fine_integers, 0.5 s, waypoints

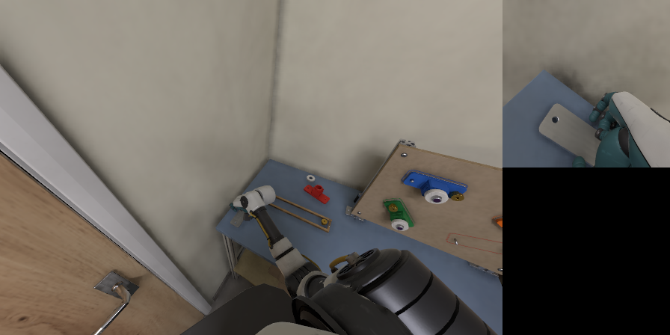R 480 -229 827, 0 0 -100, 87 50 0, 35, tips 16 12 110, 16 81 111, 6 44 74, -10 41 66, -21 39 59. Base. Head -30 42. Camera 65 -45 1544, 64 -37 -67, -50 -87 0
47974,-22852,82731,-15727,-27188,4,3488,1558,1233,11036,1559,8078,11102,596,4363,7425,-966,4057,6602,-2110,3932,5949,0,0,0,-5212,7322

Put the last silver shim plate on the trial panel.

47913,-22845,81950,-15727,-27184,8,3485,1551,1214,11039,1562,8080,11098,597,4364,7435,-973,4023,6652,-2088,3933,5959,1,-1,-1,-5203,7322
